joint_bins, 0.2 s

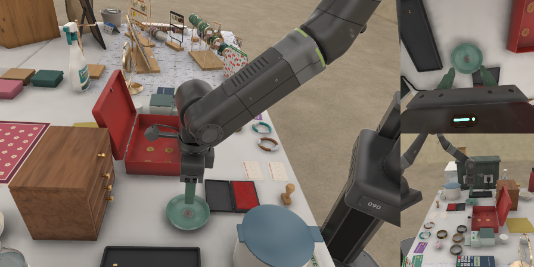R joints 49 55 76 0 49 12, 383 -469 865, 0 0 -100, -87 -48 0, 60. Torso joints 492. Camera 779 -267 1347, -73 -35 -59, -48 87 8

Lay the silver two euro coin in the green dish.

128 124 128 128 132 128 139 128
